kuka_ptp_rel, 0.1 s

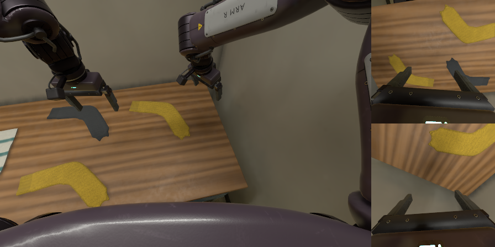R joints 129 -7 -146 83 -49 34 -141, 580 -83 1042, 17 -23 -96, 73 68 -3, 110. L joints 140 52 -135 112 -77 25 140, 448 290 1091, 0 0 -100, 0 100 0, 110. Torso joints 776. Base. Head 0 56. Camera 128 2 1474, 56 0 -83, 0 -100 0

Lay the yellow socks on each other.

R: PTP_REL {A1 -1.53, A2 -0.64, A3 -0.08, A4 -1.21, A5 -0.78, A6 -0.98, A7 1.43}
L: PTP_REL {A1 -0.04, A2 0.01, A3 -0.01, A4 0.04, A5 0.04, A6 -0.05, A7 0.04}
